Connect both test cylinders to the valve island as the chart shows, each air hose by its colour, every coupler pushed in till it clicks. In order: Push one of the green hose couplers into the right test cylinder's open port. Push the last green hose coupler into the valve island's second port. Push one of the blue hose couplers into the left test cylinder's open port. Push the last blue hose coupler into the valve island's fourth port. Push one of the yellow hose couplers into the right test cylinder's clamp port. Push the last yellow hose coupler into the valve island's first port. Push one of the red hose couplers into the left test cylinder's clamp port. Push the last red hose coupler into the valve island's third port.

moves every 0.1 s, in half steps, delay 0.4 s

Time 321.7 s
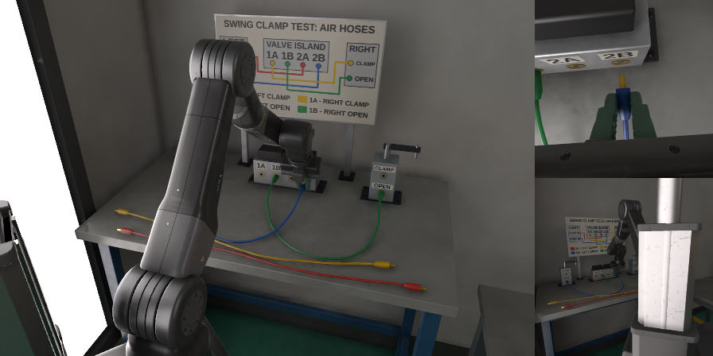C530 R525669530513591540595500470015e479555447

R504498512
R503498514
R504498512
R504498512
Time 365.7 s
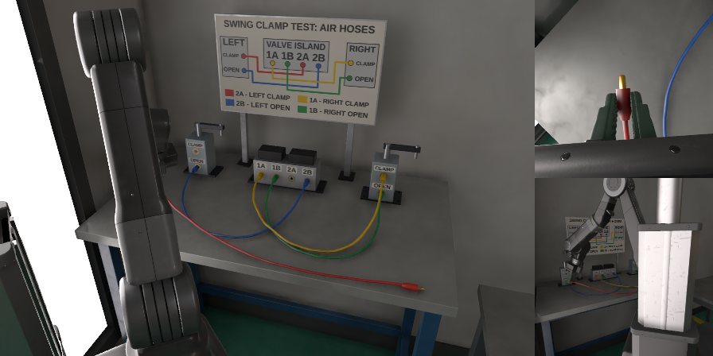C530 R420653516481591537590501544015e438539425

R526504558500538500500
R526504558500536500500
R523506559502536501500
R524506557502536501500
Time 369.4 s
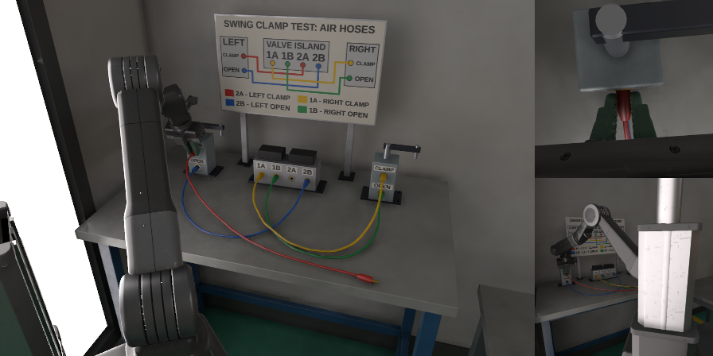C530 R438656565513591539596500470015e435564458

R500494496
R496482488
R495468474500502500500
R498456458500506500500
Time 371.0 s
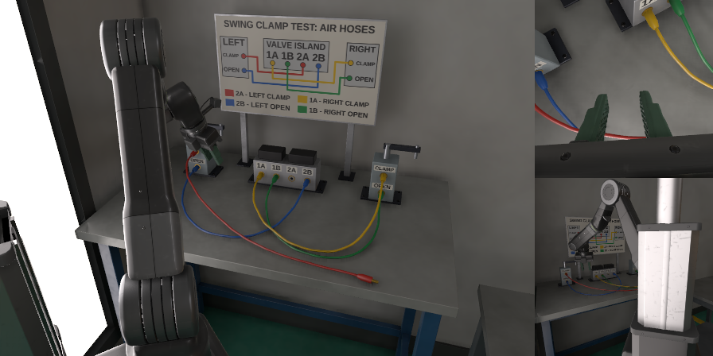C530 R464646527529591531572500430035e445542433

R577502421500534500503
R577500421498534499500
R579500422498534499500
R579500424501534498500
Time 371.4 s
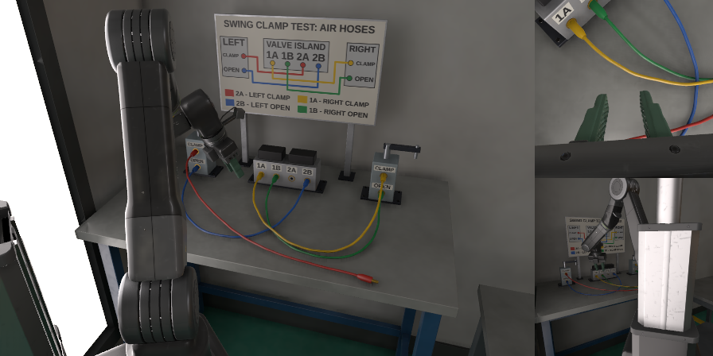C530 R481647510536591522552500414035e451538426

R577502423501534498500
R577502421500534500497
R577504421498534499500
R577508423498534499507
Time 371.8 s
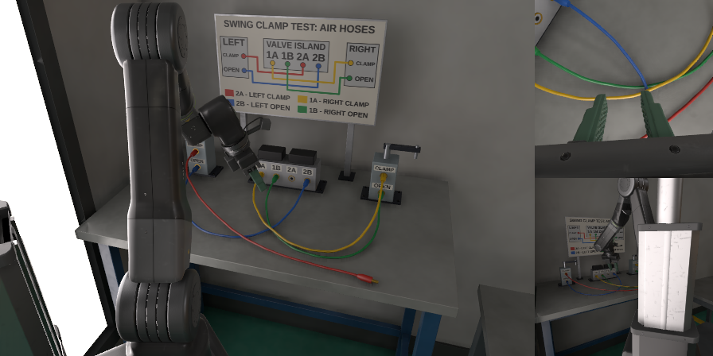C530 R498648494540591512528500404038e457535419

R576512425501534498500
R576518425501534498500
R576522425500532500500
R575528427498532499500
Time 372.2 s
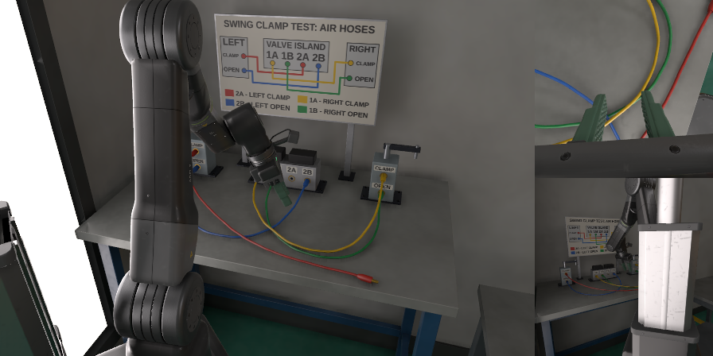C530 R515649477542591501503500400038e463534415

R573532428498532499500
R568536433501532498500
R564538438501530498504
R554536447498524499500
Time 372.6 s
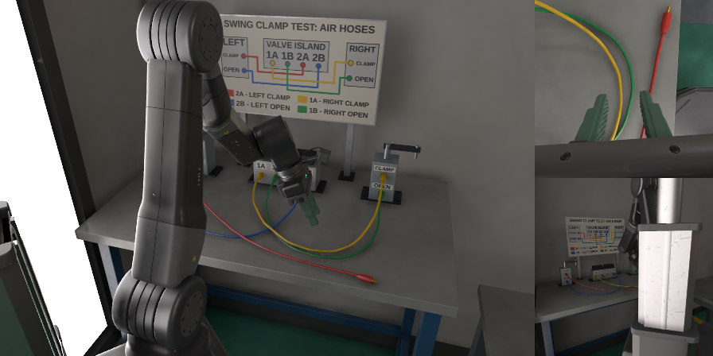C530 R531654461541591490478500403035e470534415

R545530458498516499497
R535522467501510498500
R525516476
R512508486
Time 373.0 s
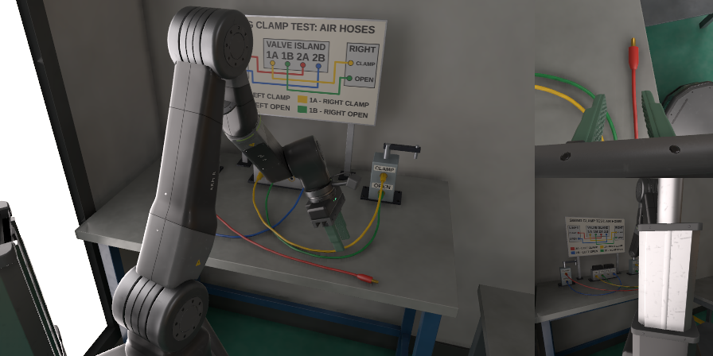C530 R545662447538591482457500410039e481538419

hold
hold
hold
hold
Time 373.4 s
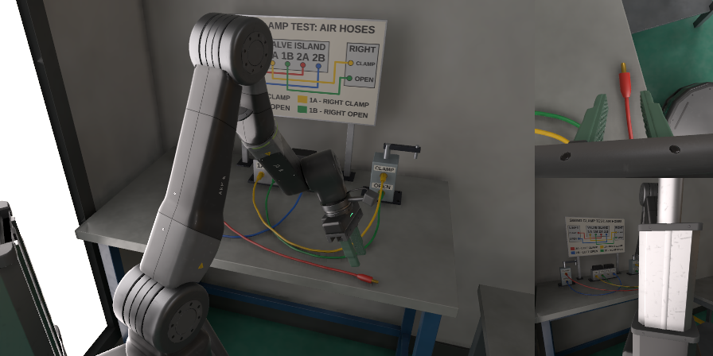C530 R551666442537591480453500412036e486540420

hold
hold
hold
R498500499
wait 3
R502512494500500500497
R507524492500500500493
R511532489
R513532490500498500500
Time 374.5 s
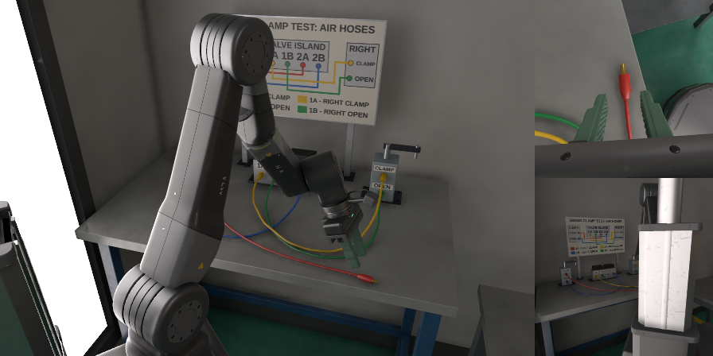C530 R551666442538591480453500412036e486540420

R511530489
R509524493
R507518494
R504512495
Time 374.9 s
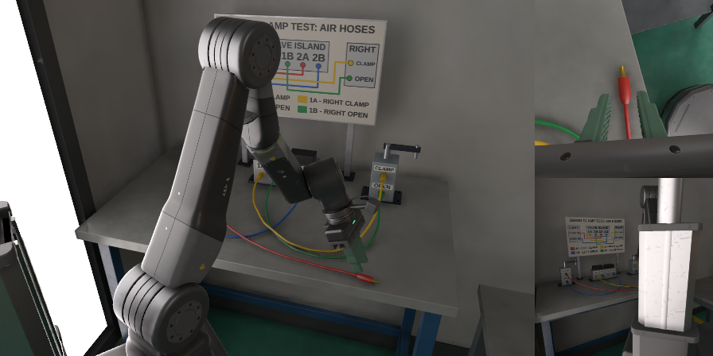C530 R553672441537591480453500412029e491543423

R502506496
hold
hold
R498498499500500500472
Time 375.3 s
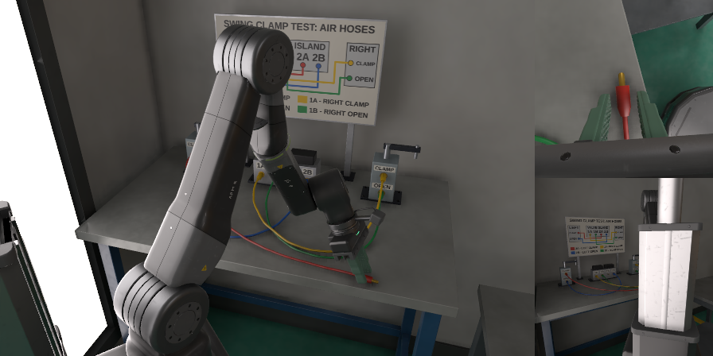C530 R555677439537591480454500411029e495546425

hold
hold
hold
hold
hold
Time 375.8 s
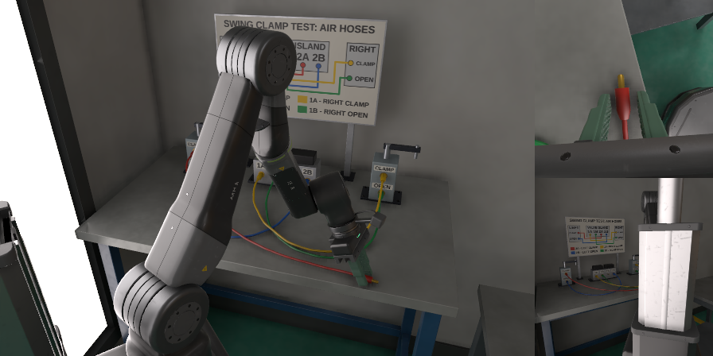C530 R555677439537591480454500411027e495546425

R492482503
R484462508500496500500
R476452516500488500500
R471450523500480500500
R466448531500472500500
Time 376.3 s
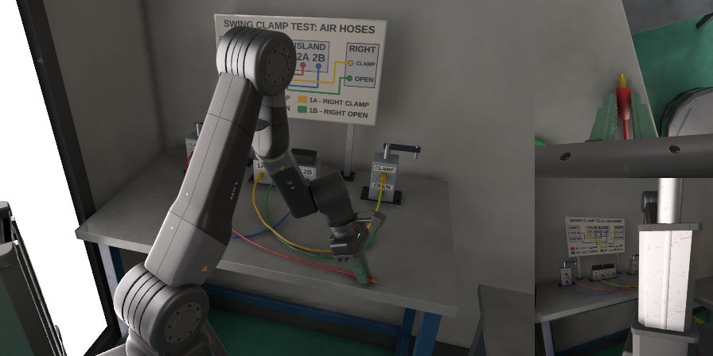C530 R555677439537591480454499411015e494545424

R463448539500468500500
R460450544500466500500
R459452548500464500500
R458454550502464501500
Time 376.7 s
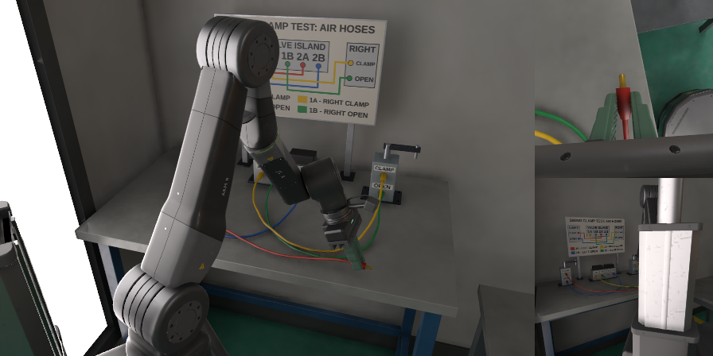C530 R550667444540590484464500407015e484539419

R457458552501464503500
R457466554499464502500
R455472557500464500500
R454480561502464501500
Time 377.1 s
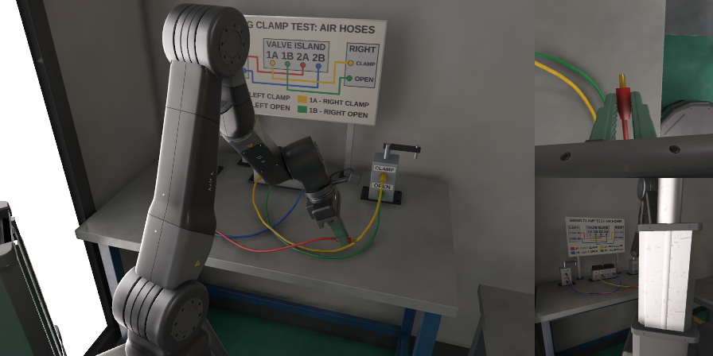C530 R541656454543590495490500401015e474534412

R454488561502464501500
R454496561500464500500
R453502563500464500500
R453510563502464501500
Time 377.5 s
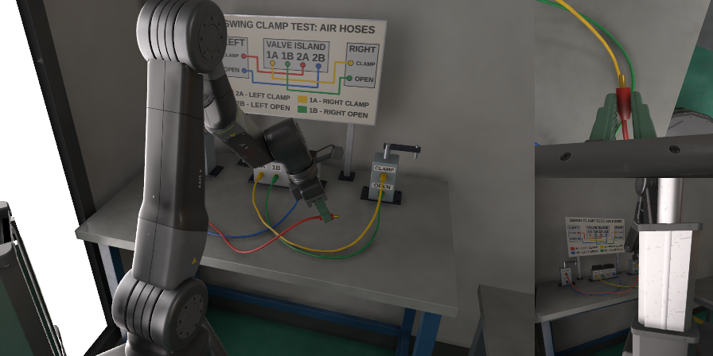C530 R531649467542591507517499402015e468532410

R455514562501464503500
R461518564499464502500
R466520568500464500500
R472524569502464501500
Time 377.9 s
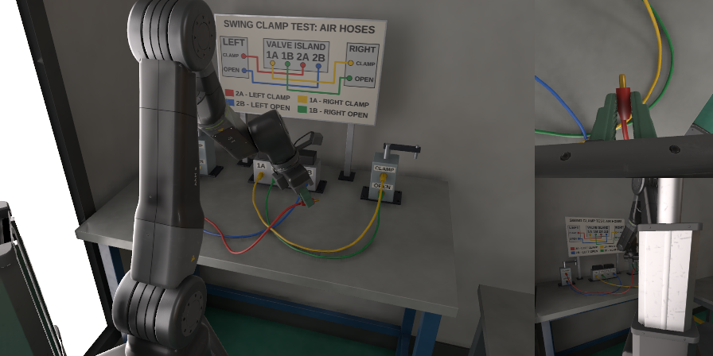C530 R521649481539590518543499410015e465533413

R476526568502464501500
R485530567500464500500
R492532568500464500500
R498532568502464501500
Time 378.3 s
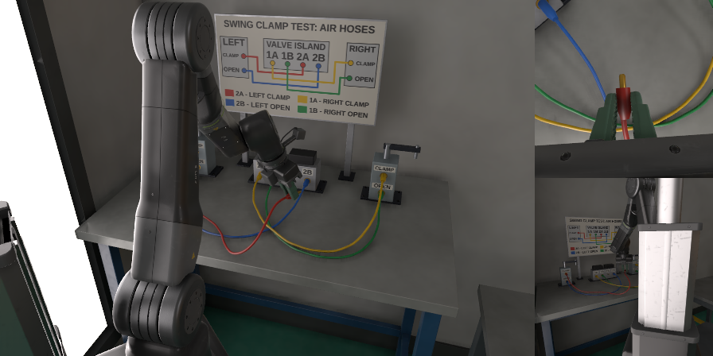C530 R513653496532591527566499425015e465537422

R502532568502464501500
R505530562500466500500
R506526559500472500500
R508520555502480501500
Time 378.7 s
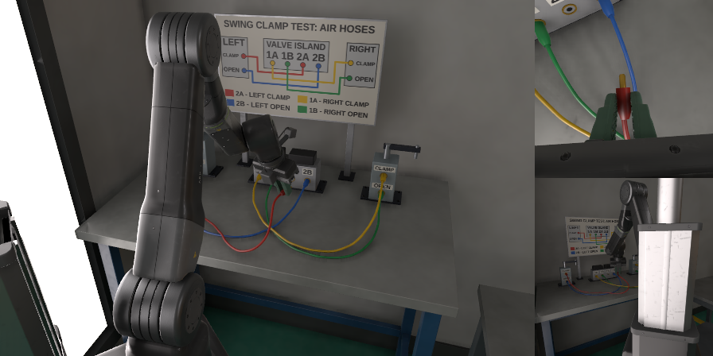C530 R510660511523591535584499446015e468543434

R507514551502488501500
R508508538500494500500
R506502526
R504498512
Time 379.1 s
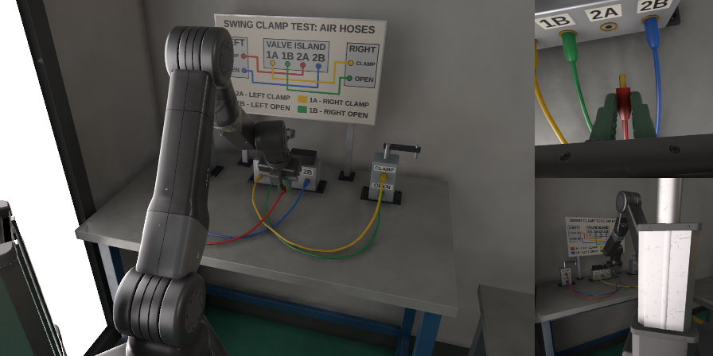C530 R511667525514591539594500466015e472551445

hold
R501496498
hold
hold
